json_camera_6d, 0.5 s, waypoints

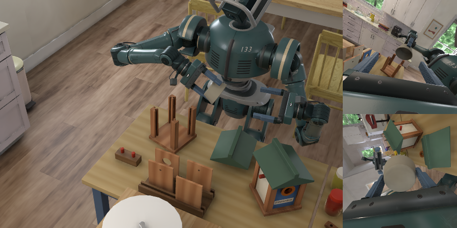R 158 -93 1639, 79 62 -4, -40 55 73, 81. L 319 -41 1547, -94 -21 27, 32 -79 53, 110. Base. Camera 1304, 1 -77 -64
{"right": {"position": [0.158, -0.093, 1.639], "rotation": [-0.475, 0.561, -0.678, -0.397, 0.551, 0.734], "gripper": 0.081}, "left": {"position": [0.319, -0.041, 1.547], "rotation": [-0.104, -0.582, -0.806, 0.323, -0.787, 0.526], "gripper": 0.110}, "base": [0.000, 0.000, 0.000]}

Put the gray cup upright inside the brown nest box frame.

{"right": {"position": [0.217, -0.071, 1.602], "rotation": [-0.422, 0.548, -0.722, -0.111, 0.759, 0.641], "gripper": 0.071}, "left": {"position": [0.319, -0.041, 1.547], "rotation": [-0.104, -0.582, -0.806, 0.323, -0.786, 0.527], "gripper": 0.110}, "base": [-0.001, 0.000, 0.000]}
